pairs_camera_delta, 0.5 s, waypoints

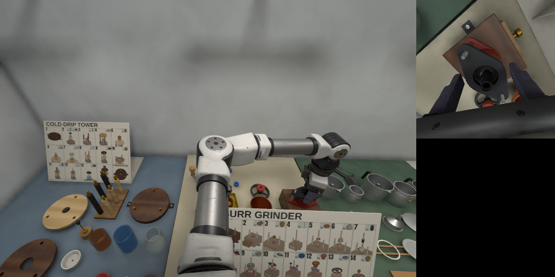R 369 200 670, 0 80 61, -43 55 -72, 71. Base. Camera 1477, 0 -80 -60

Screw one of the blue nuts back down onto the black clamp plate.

position x=-9 y=-38 z=-22 rotation rx=+0.1 ry=-13.4 rz=-10.5 grip=-31 | base forward=+0 left=+0 turn_left=+0.0
